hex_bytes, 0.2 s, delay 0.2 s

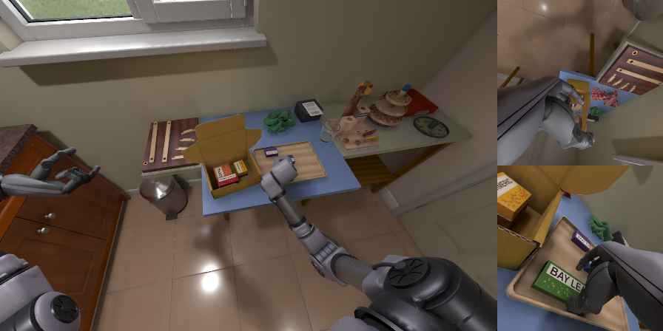R 149 677 413, 20 98 3, -1 -3 100, 35, tips 15 12 124, 24 80 126, 5 44 75, -11 40 66, -27 37 60. L -465 381 271, 49 0 87, -40 -89 22, 37, tips 15 -11 125, 24 -82 126, 5 -44 74, -11 -40 66, -27 -38 60. Base. Head -36 56. Camera 715, 0 83 56, 100 0 0

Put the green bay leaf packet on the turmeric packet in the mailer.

8087FC827800800800A2F8008008008008008008008008008008008008008008008008008008008008009BB800800800800800800800800800800800800800800800800800800800800
